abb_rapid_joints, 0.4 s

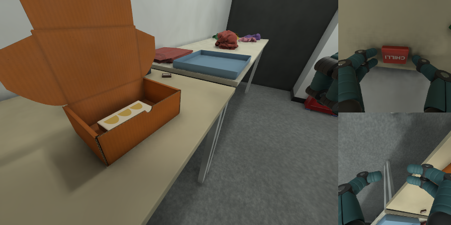R joints 83 89 -74 135 91 -68 -25, 346 -240 153, 7 14 -99, -1 99 14, 43, tips 0 -31 129, 12 29 130, -12 29 130. L joints 76 72 -102 45 111 -48 -43, 524 652 18, 16 22 -96, -86 51 -3, 67, tips 0 43 145, 12 -41 145, -12 -42 147. Torso joints 470. Base. Head 0 35. Camera 195 -1 257, 82 0 -57, 0 -100 0
T_ROB_R: MoveAbsJ [82.6,88.6,-74.3,135.1,91.0,-68.4,-24.7], vmax, fine, tool0;
T_ROB_R: g_MoveTo 42.8;
T_ROB_R: Set_thumb [0.0,-31.0,129.4];
T_ROB_R: Set_index [11.5,28.9,130.2];
T_ROB_R: Set_middle [-11.5,29.0,130.2];
T_ROB_L: MoveAbsJ [76.0,71.7,-102.4,44.6,111.5,-48.4,-42.8], vmax, fine, tool0;
T_ROB_L: g_MoveTo 67.1;
T_ROB_L: Set_thumb [0.0,42.9,145.3];
T_ROB_L: Set_index [11.5,-40.9,145.1];
T_ROB_L: Set_middle [-11.5,-41.7,146.5];
Set_torso [469.5];
Set_base [0.0,0.0,0.0];
Set_head [0.1,34.9];

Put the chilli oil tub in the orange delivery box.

T_ROB_R: MoveAbsJ [82.9,88.6,-74.1,135.2,91.1,-68.7,-24.5], vmax, fine, tool0;
T_ROB_R: g_MoveTo 43.1;
T_ROB_R: Set_thumb [0.0,-31.0,129.9];
T_ROB_R: Set_index [11.5,29.0,130.1];
T_ROB_R: Set_middle [-11.5,29.6,130.5];
T_ROB_L: MoveAbsJ [75.9,70.8,-102.7,43.5,111.2,-49.0,-42.8], vmax, fine, tool0;
T_ROB_L: g_MoveTo 56.2;
T_ROB_L: Set_thumb [0.0,36.4,145.3];
T_ROB_L: Set_index [11.5,-35.3,146.4];
T_ROB_L: Set_middle [-11.5,-35.5,146.5];
